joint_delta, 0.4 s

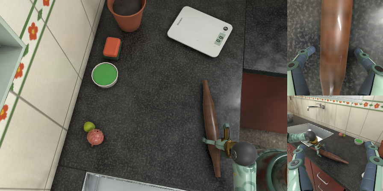R joints 42 25 4 129 101 -79 68, 331 -69 1179, 18 98 -7, 97 -16 17, 83, tips 0 -50 96, 0 49 97. L joints -8 44 2 138 35 -89 85, 315 239 873, 46 -4 -89, -52 -82 -24, 57, tips 0 34 96, 0 -34 96. Torso joints 375. Camera 296 502 1733, 31 -17 -93, -57 -82 -4

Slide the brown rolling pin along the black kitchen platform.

L519519538542551443520511t500506500i500493500
